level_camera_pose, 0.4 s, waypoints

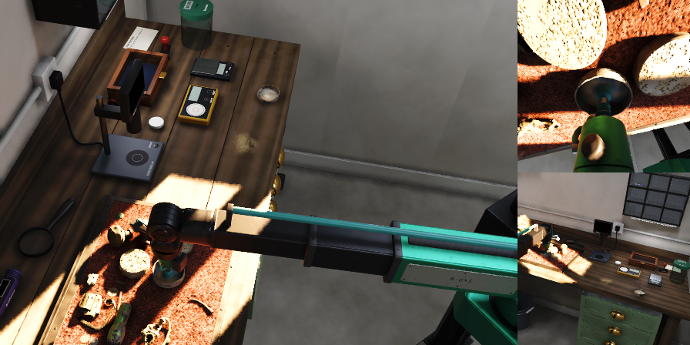R -122 1212 799, 0 100 0, 42 0 91, 0. Camera 2114, 5 73 68, 100 -7 0
R469803450500600500542500591000

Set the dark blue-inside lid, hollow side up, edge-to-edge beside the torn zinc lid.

R470795451500600500542500591000
